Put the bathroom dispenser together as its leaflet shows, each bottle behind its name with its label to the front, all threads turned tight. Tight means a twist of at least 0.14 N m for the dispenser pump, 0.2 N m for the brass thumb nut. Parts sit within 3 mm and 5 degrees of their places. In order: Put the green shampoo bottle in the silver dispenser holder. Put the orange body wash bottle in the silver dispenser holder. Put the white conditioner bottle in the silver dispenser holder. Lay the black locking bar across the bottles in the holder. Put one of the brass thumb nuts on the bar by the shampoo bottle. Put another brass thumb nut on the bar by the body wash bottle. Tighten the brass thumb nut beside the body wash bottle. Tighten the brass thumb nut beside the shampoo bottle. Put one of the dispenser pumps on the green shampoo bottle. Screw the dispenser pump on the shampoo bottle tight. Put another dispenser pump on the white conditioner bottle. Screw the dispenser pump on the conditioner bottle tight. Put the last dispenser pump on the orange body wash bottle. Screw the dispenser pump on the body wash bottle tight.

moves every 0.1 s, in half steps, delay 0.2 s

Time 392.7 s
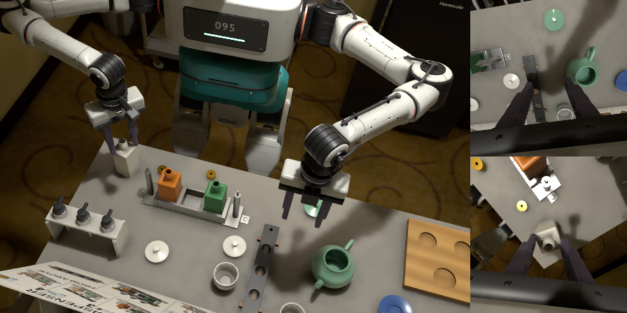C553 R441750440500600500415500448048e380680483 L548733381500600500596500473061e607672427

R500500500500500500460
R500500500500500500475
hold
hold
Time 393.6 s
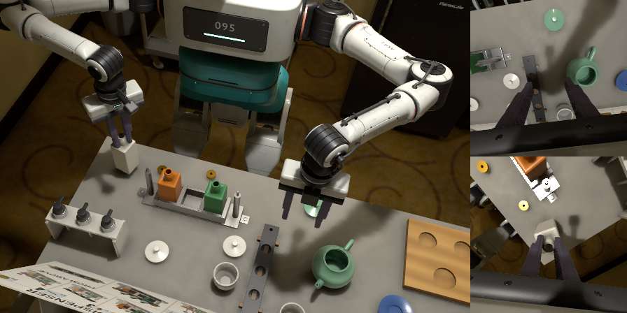C553 R441742440500600500415500448021e380679484 L548733381500600500596500473061e607672427

R519386489500516500500
R543406475500534500500
R572436456500558500500e562440439
R593468444500576500500e577444430
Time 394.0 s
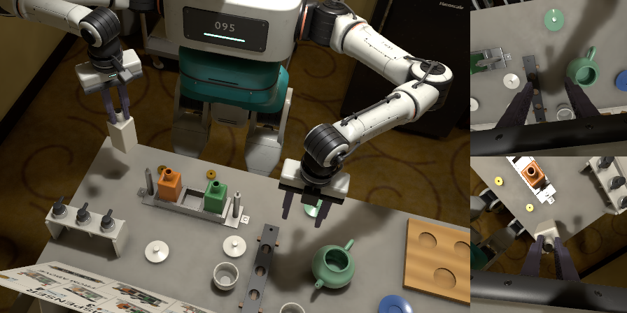C553 R442720439500600500412500453021e383668482 L548733381500600500596500473061e607672427

R601488439500584500500e584456429
R604498440499586498500e589464435
R605502437497586499500
R600516440497582499500
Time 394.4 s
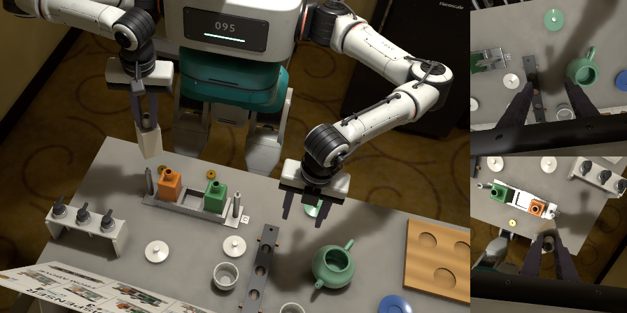C553 R463711426499600501401499511021e399656467 L548733381500600500596500474061e607672427

R591538445497574499500
R565570460497554499500
R532600479497526499500e520532475
R508606493e495538484
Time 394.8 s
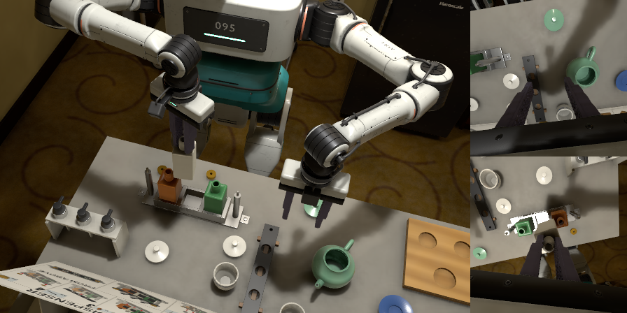C553 R484716414499600501423499564021e419652455 L548733381500600500596500473061e607672427

R498588501499500498500
R499558503
R501526502
hold
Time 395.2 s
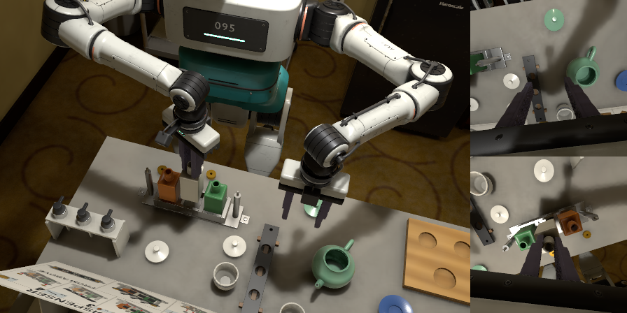C553 R486735413499600500427500569021e422660450 L548733381500600500596500473061e607673427

hold
R499504498
R499510498
R499520498
R500530500
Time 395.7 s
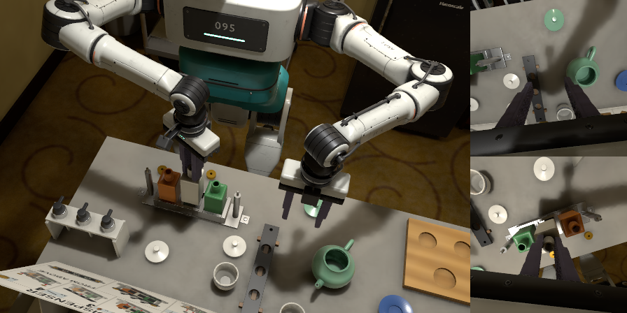C553 R486738413500600500427500569021e422661450 L548733381500600500596500473061e607673427

R500540500
R500542500
R500526500
R500508500
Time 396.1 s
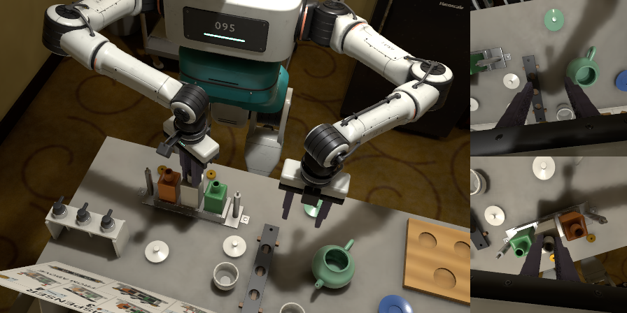C553 R486745413500600500427500569021e422665449 L548733381500600500596500473061e607673428

hold
L500500500
R500502500500500500527
hold
hold
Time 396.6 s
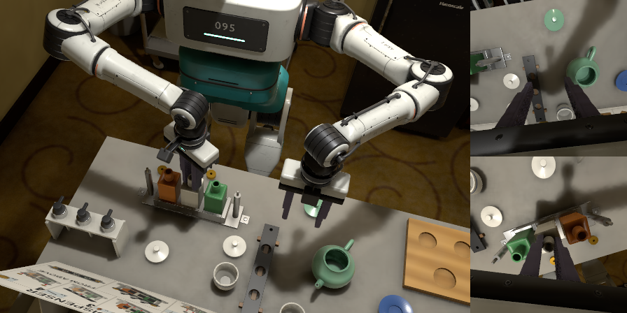C553 R486748413500600500427500569021e422666448 L548733381500600500596500473061e607672427

hold
hold
hold
R500468500 L476504482
R495440503500498500500 L450510462
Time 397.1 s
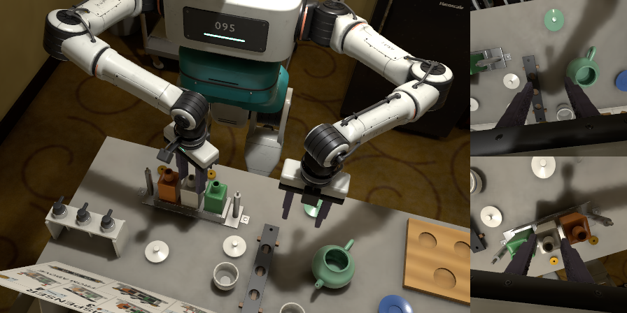C553 R486748413500600500427500569048e422666448 L548733381500600500596500473061e607673427

R462440515500490500500 L433520448
R429458529500480500497e433478541 L429532444
R405476539500476500500e414488554 L435554452
R393488543502474499500e407500563 L451572463
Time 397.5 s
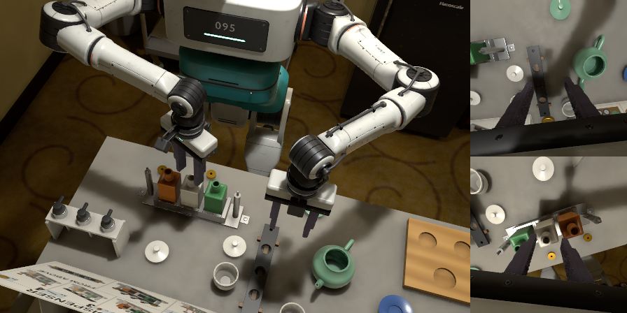C553 R483739414500600500425500566048e418662451 L539735375500600501596500473061e597673422

R390494545503474501500 L474572478
R390494545501476502500 L491558489
R390494545501476502500 L501534497
R388494546503476501500
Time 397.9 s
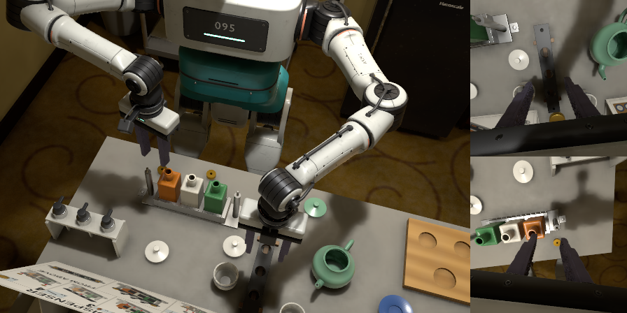C553 R464735422501600499415501553045e398662465 L529747367500600501596500473061e583679417

R388496546504476502500e437522591 L500500500
R391496544502476503497e449520592
R410496536501480502500
R433496527501486502500
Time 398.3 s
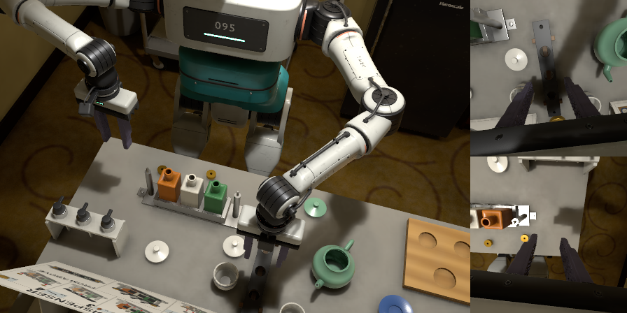C553 R437734433501600499406501534045e382667485 L528753366500600500596500473061e584681417

R462498515501492502500
hold
hold
R500500500501500502500
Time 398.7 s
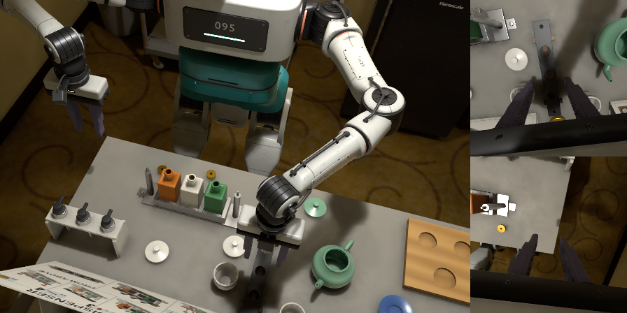C553 R423733439501600499403501524042e376671498 L528752366500600500596500473061e584681417

hold
hold
L500526500
L500554500e496518498
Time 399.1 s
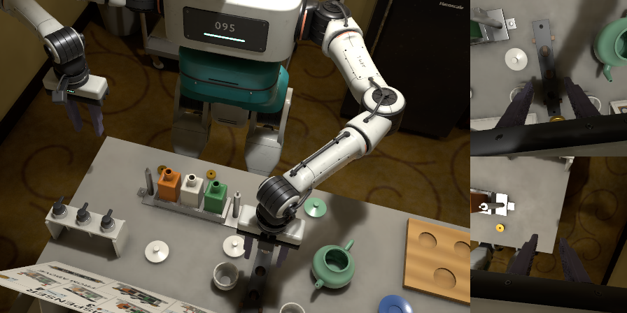C553 R422733439500600500403500523042e376671498 L528753366500600500596500473061e584681417

L500566500
L500564500
L500560500
L500552500
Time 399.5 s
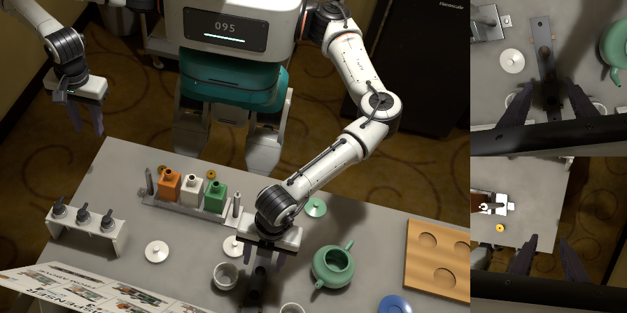C553 R422733439500600500403500523042e376671498 L528760366500600500596500474061e583685417

L500532500
hold
hold
hold
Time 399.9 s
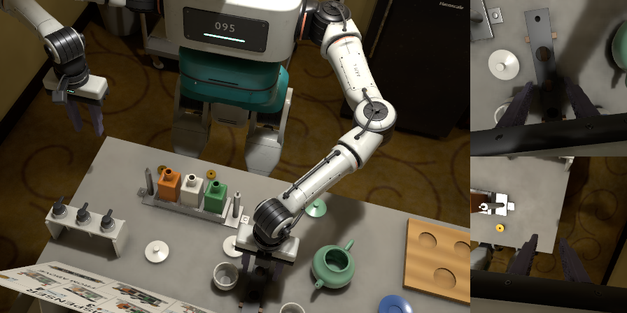C553 R422733439500600500403500523042e376671498 L528772366500600500596500473061e582691416

L500500500500500500460
L500500500500500500460
L500500500500500500460
L500500500500500500460
L500500500500500500463
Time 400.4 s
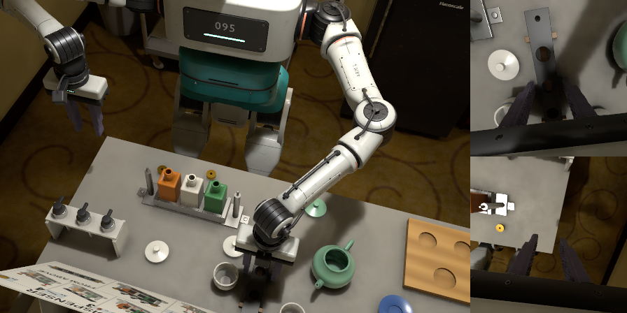C553 R422733439500600500403500523042e376671498 L528772366500600500596500473044e582691416

hold
L500494500
L500464500
L500428500
L498398501e506446503
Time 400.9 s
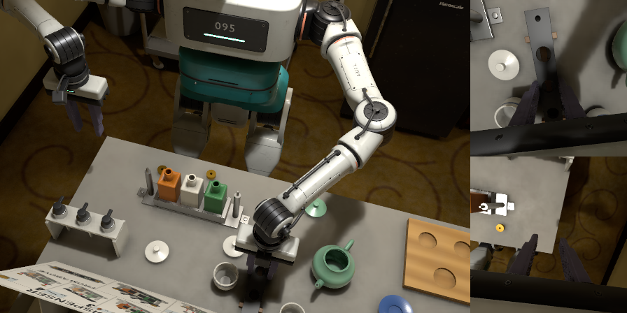C553 R422733439500600500403500523042e376671498 L528771366500600500596500473037e582690416

L496386505500504500500
L486386515500516500500
L469400534502532499500
L445430557502556499500
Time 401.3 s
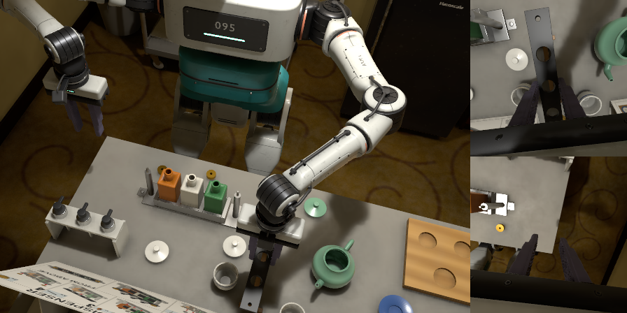C553 R422733439500600500403500523042e376671498 L528749367500600499596500471037e584681417

L428462576502574499500e479478500
L422486584500582500500e473484497
L419496588500584500500e465494495
L419500588500586500500e458498494
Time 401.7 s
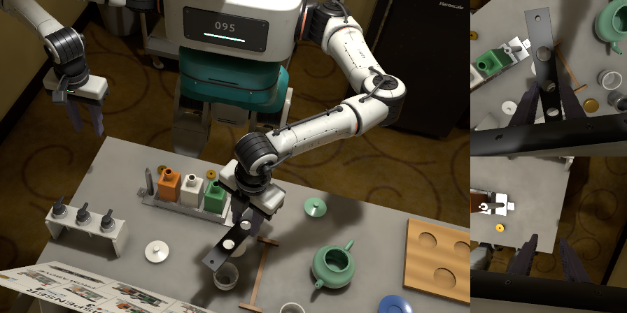C553 R422733439500600500403500523042e376671498 L515736380500600500573500432037e581673417

L419500588502586499500e449500495
L418498586503584501500e442500496
L422502584503580501500e439500498
L439512567501564502500
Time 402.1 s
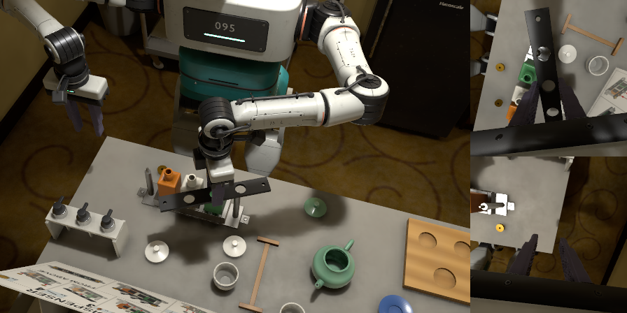C553 R422733439500600500403500523042e376671498 L498736400501600500517499401037e572672416

L459520545501544502500
L480516521501522502500
L494506506
hold
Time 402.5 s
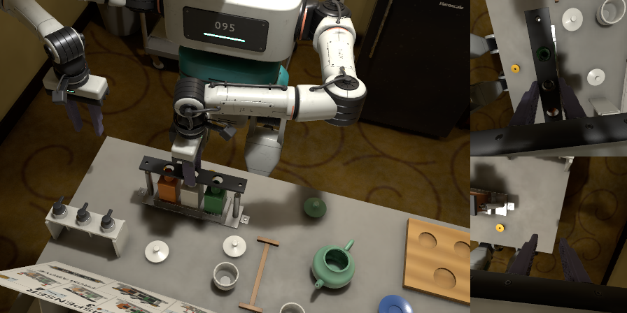C553 R422733439500600500403500523042e376671498 L486739413500600500474500403037e561674416

hold
L500512500
L500526500
L500534500
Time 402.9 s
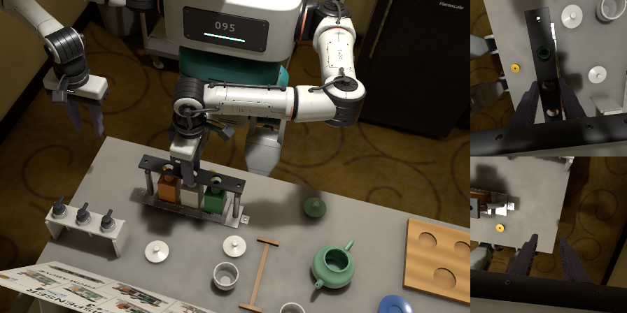C553 R422733439500600500403500523042e376671498 L486739413500600500474500404037e561674416

L500530500
L500518500
hold
hold
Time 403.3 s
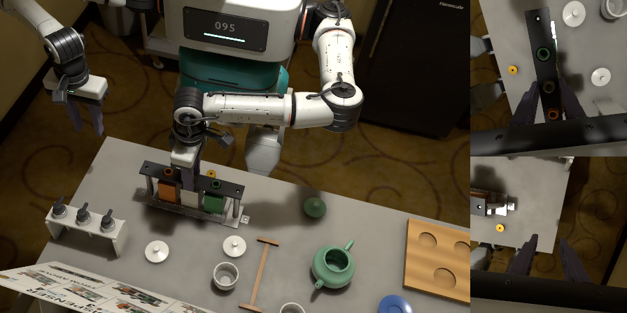C553 R422733439500600500403500523042e376671498 L486746413500600500474500403037e561677416

hold
L500508500
L500516500
L500512500
hold
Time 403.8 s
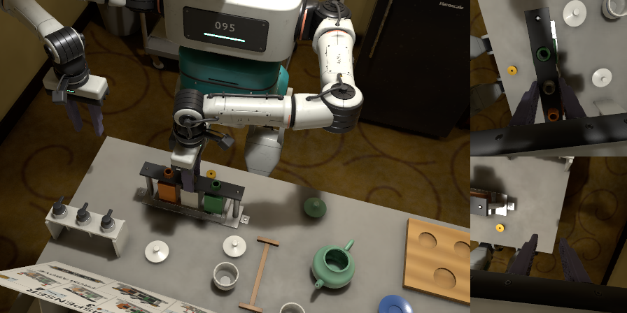C553 R422733439500600500403500523042e376671498 L486747413500600500474500403037e561678416

L500502500
hold
L500502500500500500523
hold
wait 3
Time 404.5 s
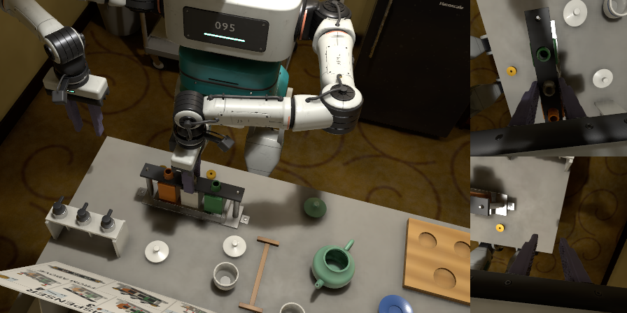C553 R422733439500600500403500523042e376671498 L486748413500600500474500403037e561679415

hold
hold
hold
L500468500
L502440503500496500496
